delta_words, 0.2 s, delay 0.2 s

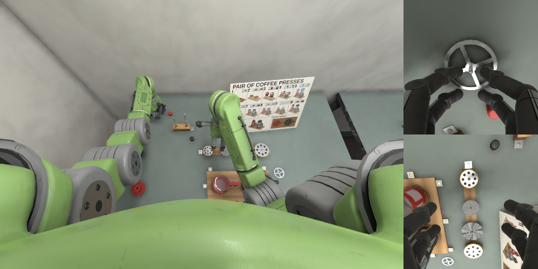R 68 650 273, 0 100 0, 1 0 100, 91, tips 18 -54 147, 18 54 147, -18 53 147, -18 -54 146. L -266 830 507, 0 100 0, 49 0 87, 22, tips 19 19 147, 18 -19 147, -18 -18 147, -18 19 147. Base. Head 0 66. Camera 854, 0 91 40, 100 0 0

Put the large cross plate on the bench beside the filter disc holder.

R near 1 open 1t500500500i500500500m500500500r500500500 L down 4 near 1 tipaway 0 open 1i500500500m500500500r500500500 B500500500 E500500
